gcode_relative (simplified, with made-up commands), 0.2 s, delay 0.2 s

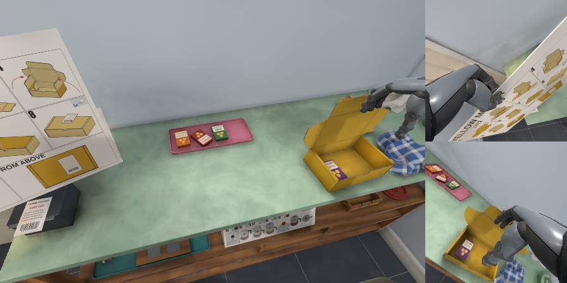R 420 -497 1073, 2 -1 -100, 99 12 2, 79, tips 17 -1 124, 28 95 125, 6 95 125, -17 95 121. L 472 366 1263, -29 8 -96, -93 -26 26, 0, tips 17 -39 122, 24 -52 124, 6 -51 124, -13 -51 121. Base. Camera 128 -15 1395, 67 -13 -73, -19 -98 0

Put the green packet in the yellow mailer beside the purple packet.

T1 G91 G1 X32.2 Y31.6 Z5.5 A0.0 B0.0 C0.0 S79.5
